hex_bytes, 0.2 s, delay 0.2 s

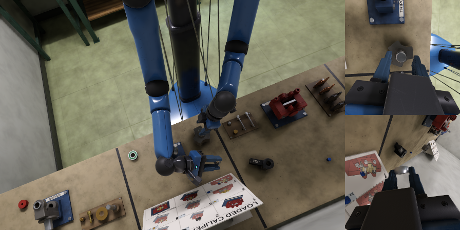R 77 937 197, 87 47 13, 23 -63 74, 28. L 23 933 351, -36 93 -6, -15 0 99, 46. Base. Camera 1071, -10 91 40, 99 11 0

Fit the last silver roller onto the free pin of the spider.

7EE76C60B7AA7539A9FFF8057FF8007FC7F67FF840800800800
